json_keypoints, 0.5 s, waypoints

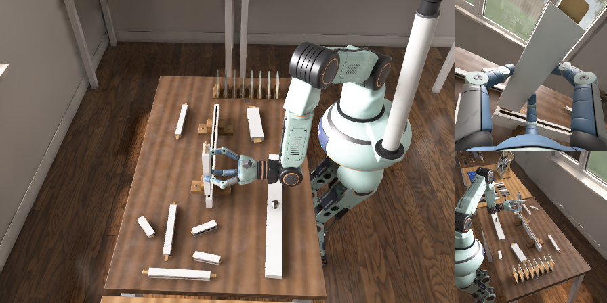R 500 309 184, 100 -1 0, -1 -100 -1, 65, tips 0 -38 147, 36 22 147, -35 22 147. Base. Camera 421 1102 1097, 2 -69 -72, -100 -3 0
{"arm": {"points": [379.6, 310.4, 183.4, 500.0, 351.8, 184.2, 499.3, 267.0, 183.4], "thumb": [0.0, -38.0, 146.8], "index": [35.6, 21.6, 146.7], "middle": [-35.4, 21.8, 147.0]}, "base": [0.0, 0.0, 0.000]}

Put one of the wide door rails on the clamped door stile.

{"arm": {"points": [378.9, 306.5, 179.1, 498.7, 342.2, 178.7, 499.1, 272.2, 178.1], "thumb": [0.0, -18.8, 141.3], "index": [29.1, 9.1, 144.6], "middle": [-27.5, 7.8, 144.5]}, "base": [-0.1, 0.3, 0.000]}
